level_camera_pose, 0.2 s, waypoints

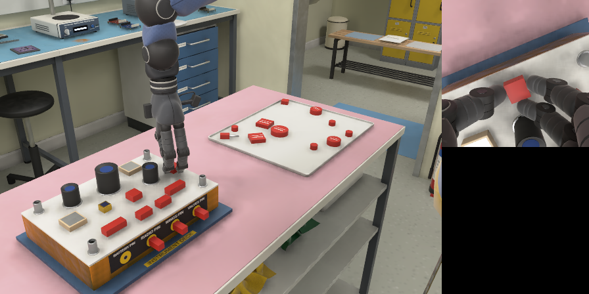R -119 516 912, 3 100 -5, 41 -6 -91, 17, tips 0 -22 176, 15 22 179, -15 13 177. Base. Camera 616, 0 46 89, 100 0 0
R470629478503600495541494409017t500500500i500500500m500500500 B500500500

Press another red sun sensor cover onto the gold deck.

R470628478503600495541494409031t500491500i500507499m500514500
